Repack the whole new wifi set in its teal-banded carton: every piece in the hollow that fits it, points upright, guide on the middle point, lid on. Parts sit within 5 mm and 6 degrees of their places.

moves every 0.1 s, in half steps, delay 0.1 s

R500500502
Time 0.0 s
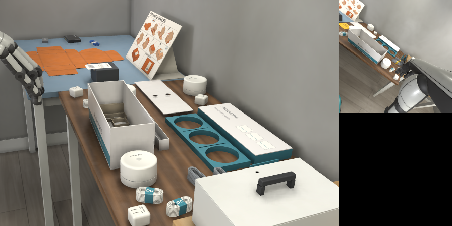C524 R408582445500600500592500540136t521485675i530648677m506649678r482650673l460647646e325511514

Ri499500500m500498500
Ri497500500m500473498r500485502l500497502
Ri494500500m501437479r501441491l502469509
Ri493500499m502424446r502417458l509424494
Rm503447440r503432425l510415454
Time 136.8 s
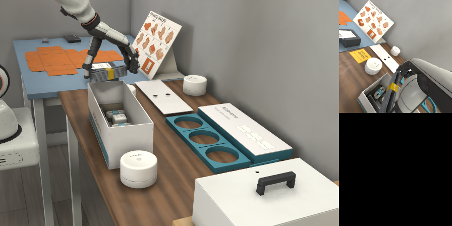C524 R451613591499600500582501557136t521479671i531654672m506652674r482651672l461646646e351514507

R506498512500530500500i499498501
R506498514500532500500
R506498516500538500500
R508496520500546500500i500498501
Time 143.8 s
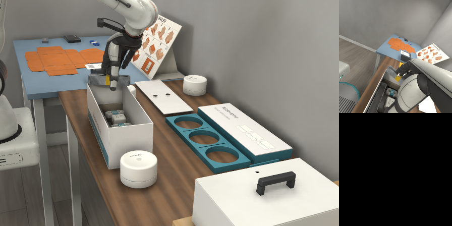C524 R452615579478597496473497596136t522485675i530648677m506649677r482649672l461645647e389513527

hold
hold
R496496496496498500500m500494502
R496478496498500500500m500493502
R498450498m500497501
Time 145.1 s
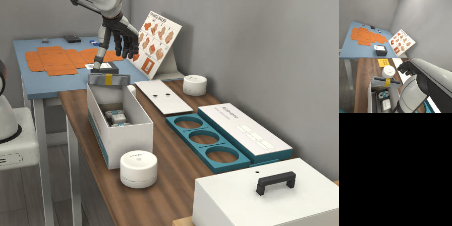C524 R451602586484599507543500590136t519469667i530662668m506663670r482664664l461657639e357511518

R496502516498550492500
R496500514498544494500l499504497
R496500514498538496500
R496500512498534496500
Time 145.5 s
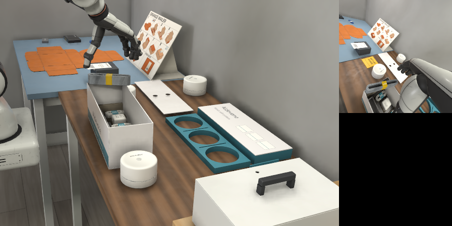C524 R450603589490599509571501570136t522470667i530663668m506663670r482664664l461658638e348514511

R496500512498532496500
R498500512498528496500
R498500512498528496500
R496502510498528498500
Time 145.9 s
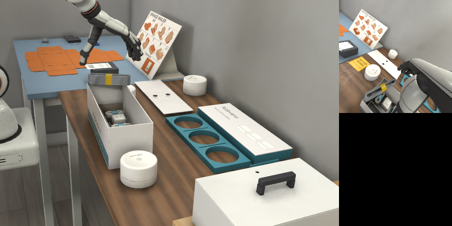C524 R450603592494599509586500551136t522470667i530663668m506663670r482664664l460659637e347515505

R496500510498528498500
R498500512496530500500
R498500514496534500500
R498502516496540500500
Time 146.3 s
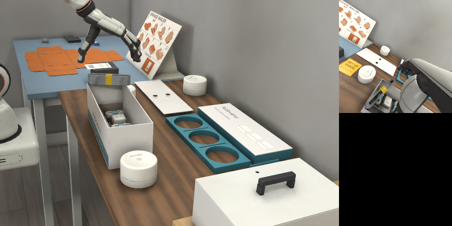C524 R450603594497600508595501530136t522470667i530663668m506663670r482664664l460659637e351514503

R496502516496544500500
R498500516496540500500
R498502514496534500500
R500502508496522500500
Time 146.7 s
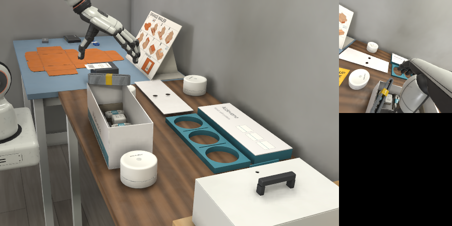C524 R449603597500600506600500500136t522470667i530663668m506663670r482664664l460659637e359512507

R500502504498512502500
hold
hold
R500498498500500500500
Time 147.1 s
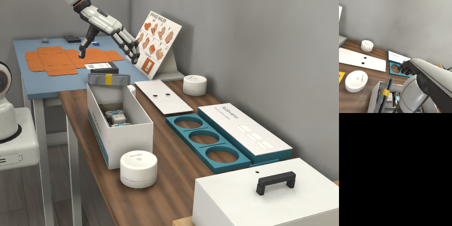C524 R449603598500600505600501494136t522470667i530663668m506663670r482664664l460659637e361512509

hold
hold
R500500498
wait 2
R500520498500498500500
R498542498
R498558498500498500500
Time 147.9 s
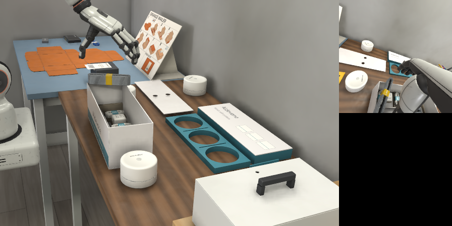C524 R449606598500600505600501495136t522470667i530663668m506663670r482664664l460659637e361512510

R500558500502496498500
R500552498
R500538498
R500530498
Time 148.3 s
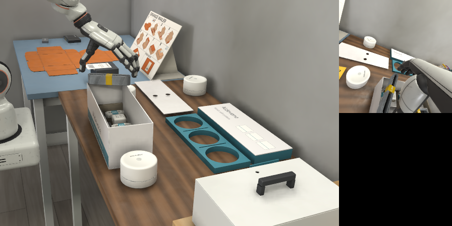C524 R449618598500600506600500497136t522470667i530663668m506663670r482664664l460659637e363511513

R498524498
R498510498500500500500
R500502498
Rt500503501i500498502m500496502r500497502l500497502
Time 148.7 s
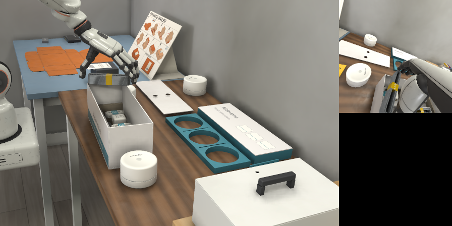C524 R449622598500600505600500497136t522470667i530663668m506663670r482664664l460659637e364511514

Rt500509506i500492506m500491506r500491506l500491506
Rt500511507i500488508m500488507r500488508l500489508
Ri500487507m500489506r500488506l499494504
Rt500501500i500497501m500495503r500494503
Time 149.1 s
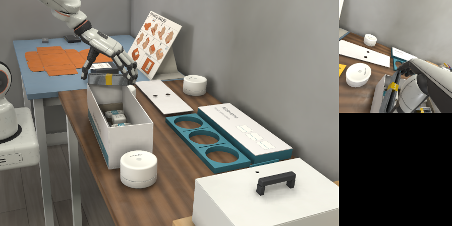C524 R449622598500600505600500497136t521476672i530658673m506653676r482654671l461647646e364511514

Rt500507502i500491503m500501499r500494501l500498501
Rt500511503i500491503m500502498
Rt500514504i500489504m500500499
hold
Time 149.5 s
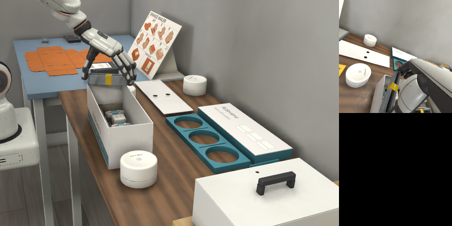C524 R449622598500600505600500497136t521480673i530656674m506651676r483646673l461645647e364511514

R500500498i499489504
hold
Rt500509502
R502498498
hold
Rt500505501
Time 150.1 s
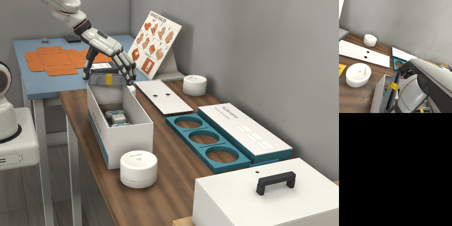C524 R449622598500600505600500496136t521484674i530657674m506650676r483646673l461645647e364511514

Rt500502501i499490504m500501500
Rt500501500
R498498498t500501500i500491504
R498498498
Rt500507502i500489504m500499500
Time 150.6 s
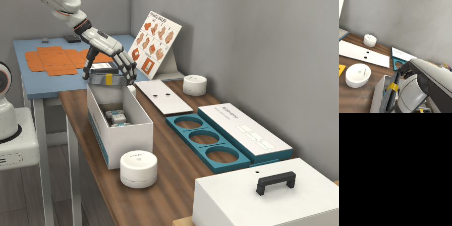C524 R449621598501600505600500496136t522480673i530656674m506651676r483646673l461645647e364511514

Rt500510503i499489504
hold
hold
R498482498
R498462496500498500500
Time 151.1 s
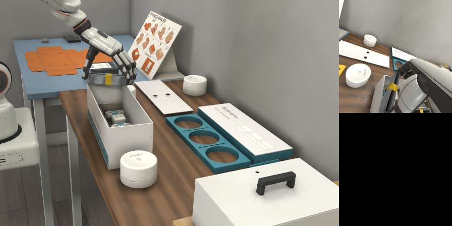C524 R449620598500600505600500496136t521479673i530654675m506650676r483646673l461645647e364511513

R500444492500486500500
R500444488502474500500
R502466484504464502500
R502494480504458502500
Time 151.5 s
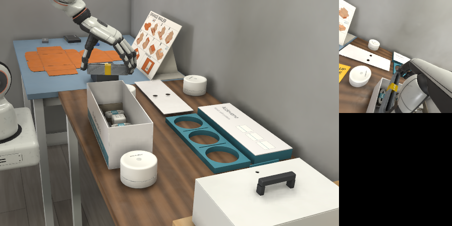C524 R449610596499600506599500515136t521479673i530654675m506650676r483646673l461645647e356513506

R504504482506462502500
R504502484506468502500
R504500486504472500500
R504502486502474500500
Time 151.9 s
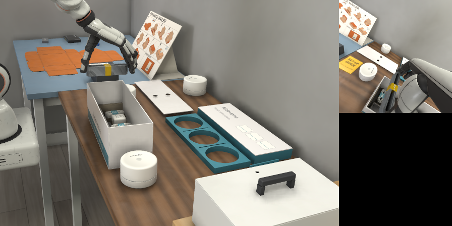C524 R449611593495599509592501540136t521479673i530654675m506650676r483646673l461645647e350514505

R502504488502476502500
R502504488504476502500
R502502488504476502500
R504502488502476502500
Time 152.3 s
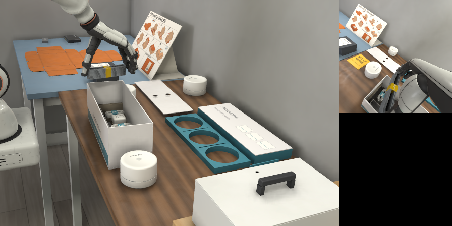C524 R449612591492599510582501557136t521479673i530654675m506650676r483646673l461645647e348514508

R504504488502474502500
R502504488502470502500
R502504486502468504500
R504506484502464504500
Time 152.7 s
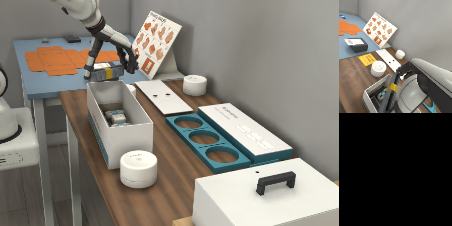C524 R449613588488599509568501574136t521479673i530654675m506650676r483646673l461645647e351513513

R506506484504458504500
R504506482504452506500
R504506482502450508500
R504508480500448508500
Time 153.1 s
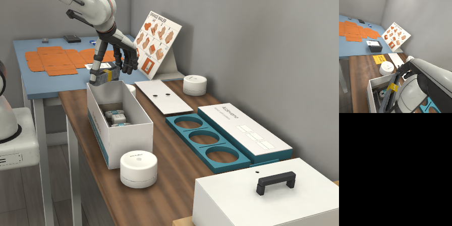C524 R450614585482598507538500592136t521479673i530654675m506650676r483646673l461645647e363511520

R504508480500450508500
R504508482500450508500
R504508482498448508500
R502508482498450508500
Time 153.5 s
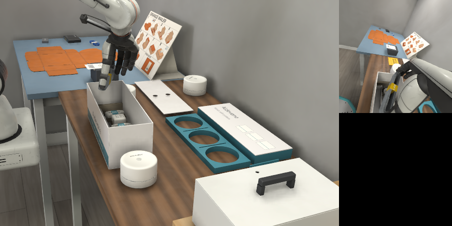C524 R451615581477597499500501600136t521479673i530654675m506650676r483646673l461645647e380511525

R500508484498456508500
R500506488496466506500
R498504492496478504500
R498502494498490502500
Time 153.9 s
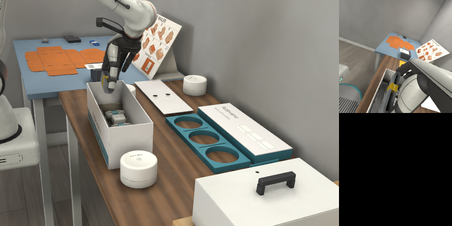C524 R451616578475596492474501597136t521479673i530654675m506650676r482646673l461645647e390513528

R498500496498496500500
hold
hold
R500498498500500502500
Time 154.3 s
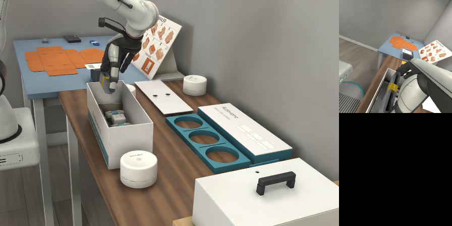C524 R451617578475596491473502596136t521479673i530654675m506650676r482646673l461645647e391513528

hold
hold
hold
R484504494502498498500
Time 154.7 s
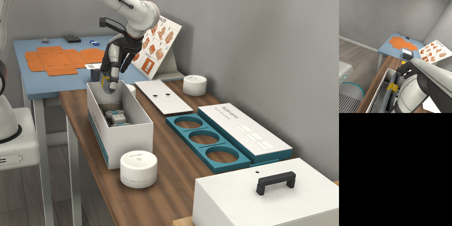C524 R451617578474596491473502596136t521479673i530654675m506650676r482646673l461645647e391513528

R470510490506496498500
R466520488508496498500
R474530492506496500500
R484554494
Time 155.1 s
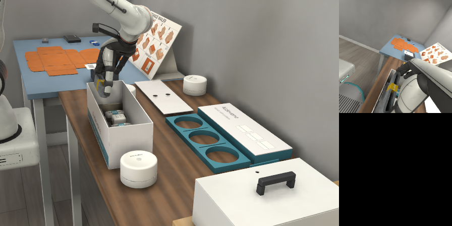C524 R445621576475597495470498595136t521479673i530654675m506650676r482646673l461645647e388512527

R494574498
R500580498
R500578498
R500558498
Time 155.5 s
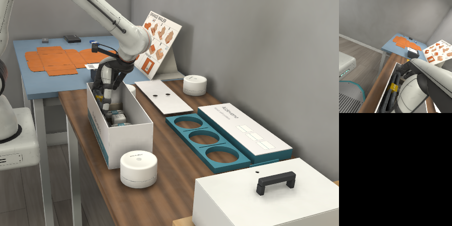C524 R445638576474596494469497595136t521479673i530654675m506650676r482646673l461645647e397515529

R498540498t500512503i500491503
R498528498
R498518500
R504510500
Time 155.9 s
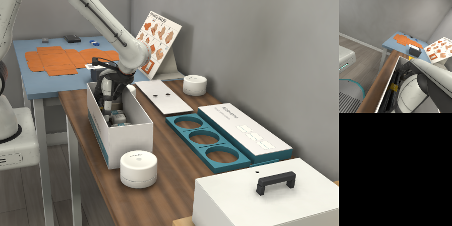C524 R445645576474597494470497595136t521480673i531654675m506650676r482646673l461645647e402517530

R506504502
R504500500502500496500
R500500498502500492500
R496500498504500488500
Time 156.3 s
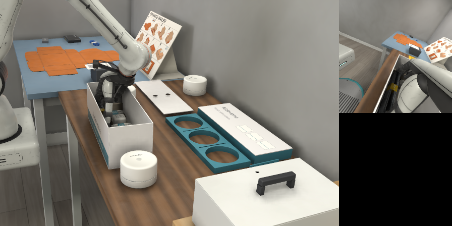C524 R446646576477597495469498595136t521480673i531654675m506650676r482646673l461645647e401517530

R494500498504500486500
R492502496504500484500
R492502496506500486500
R492504496506500486500
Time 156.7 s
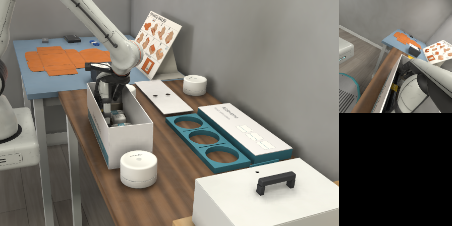C524 R445647576488599499469497595136t521480673i531654675m506650676r482646673l461645647e395514529

R492508496504500486500t501508502i499494502
R494506498502498490500t500503501i500498501
R496500498t500499500i500501500m500501500r500501500
R498500498500500500500t499499499i500502499m500502499r500502500l500502499
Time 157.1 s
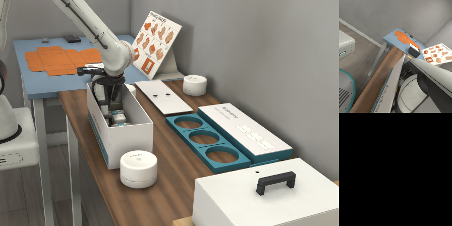C524 R444648576495600501468497595136t521478673i531655674m506650676r482646673l461645647e392513528

Rt500499499i500502499m500503499r500503500l500503498
Rt500499499i500503498m500503498r500503500l500503498
R500498500t500495497i500502498m500506496r500507497l500506496
Rt497492494i500511491m500509494r500509494l500510493
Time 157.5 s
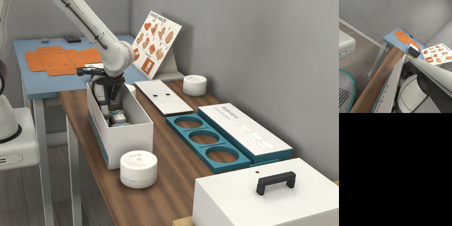C524 R444649576495600501469497595136t521474670i530655675m505654674r482651672l461649644e392513528

Rt496493494i500512490m500507496r500509494l500509494
Rt501498498i500510492m500504498r500508495l499506496
Rt505502501i499500500m500504499
Rt503503502i499496503m500505499l500501499
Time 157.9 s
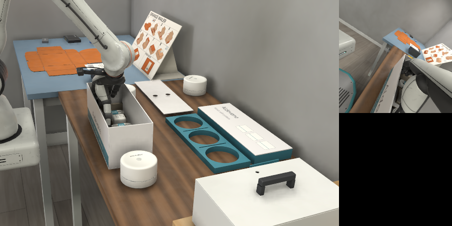C524 R444649576495600501469498595136t521469667i530666666m506659671r482662665l460659638e392513528

hold
Ri500498501m500505499
hold
R498496500m500505498
R498484500
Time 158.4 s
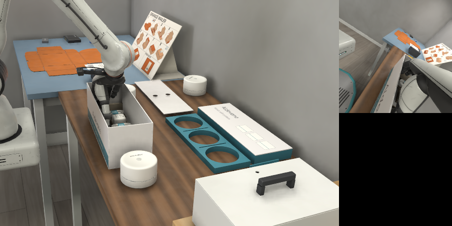C524 R444649576495600501469498595136t522471668i530662669m505661671r482662665l461657639e392513528

R500466500
R500444500
R500428500m501503499
R498418500
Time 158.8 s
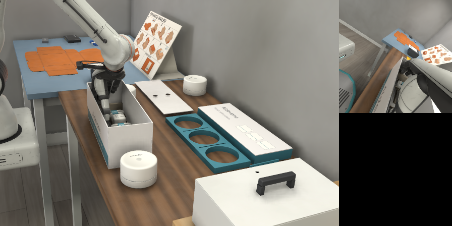C524 R444640576495600501469498595136t522472668i530662669m505663670r482662665l461657639e384512526

R498412500
R502412500m500501499
R512416502500500500500m499498501
R542436504500506498500m499497501
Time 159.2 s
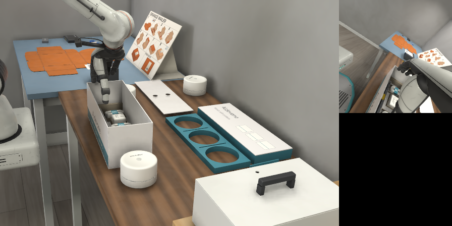C524 R445621576496600501469497595136t522471668i530662669m506665669r482662665l461657639e374510523

R570460507498510498500
R586478509498510498500
R590486509498510496500
R574490507498510496500
